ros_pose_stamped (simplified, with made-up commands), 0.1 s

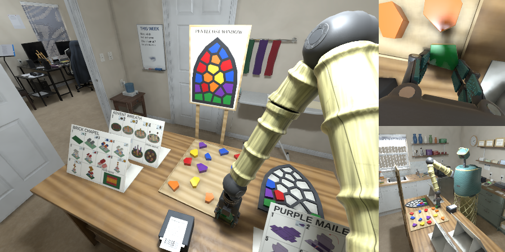R 497 -167 897, 0 1 -100, -51 -86 -1, 61. Base. Head 0 33. Camera 139 -1 1626, 83 0 -55, 0 -100 0
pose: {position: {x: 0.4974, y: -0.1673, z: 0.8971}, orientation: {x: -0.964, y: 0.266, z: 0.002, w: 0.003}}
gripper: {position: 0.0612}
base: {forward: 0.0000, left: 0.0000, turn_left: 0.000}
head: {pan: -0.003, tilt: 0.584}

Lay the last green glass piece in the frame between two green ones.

pose: {position: {x: 0.4966, y: -0.1676, z: 0.9018}, orientation: {x: -0.964, y: 0.266, z: 0.002, w: 0.003}}
gripper: {position: 0.0496}
base: {forward: 0.0000, left: 0.0001, turn_left: 0.000}
head: {pan: -0.001, tilt: 0.584}
